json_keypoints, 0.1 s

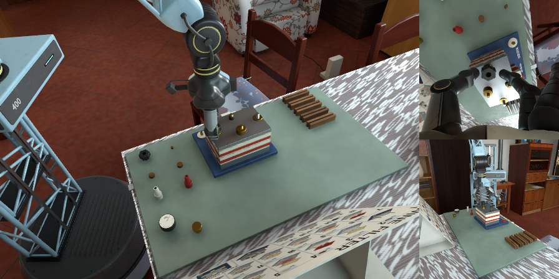R 666 -41 163, 1 5 -100, 2 100 5, 42, tips 0 -34 175, 30 125 157, 0 32 177, -30 125 157. Base. Camera 719 -607 709, -9 68 -73, 100 3 -9
{"arm": {"points": [664.7, -47.2, 282.9, 664.9, -72.3, 161.5, 666.3, -9.9, 164.7], "thumb": [0.0, -33.6, 175.4], "index": [30.3, 124.6, 156.7], "middle": [0.0, 32.2, 177.5], "ring": [-30.3, 125.1, 156.6]}, "base": [0.0, 0.0, 0.000]}

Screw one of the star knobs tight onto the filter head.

{"arm": {"points": [664.6, -47.4, 282.7, 664.6, -71.9, 161.3, 666.4, -10.7, 164.4], "thumb": [0.0, -32.0, 176.0], "index": [30.3, 123.9, 157.4], "middle": [0.0, 31.1, 178.0], "ring": [-30.3, 124.8, 156.8]}}
